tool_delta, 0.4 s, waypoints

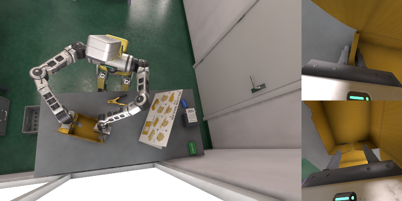R -320 1183 179, 0 100 -1, -17 -1 -99, 66. L -115 1246 88, -1 88 -47, -96 12 24, 20. Base. Camera 1268, 18 94 30, 98 -19 0

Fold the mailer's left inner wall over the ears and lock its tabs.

R499501509501500500501 L494502517501501500494 B500500500
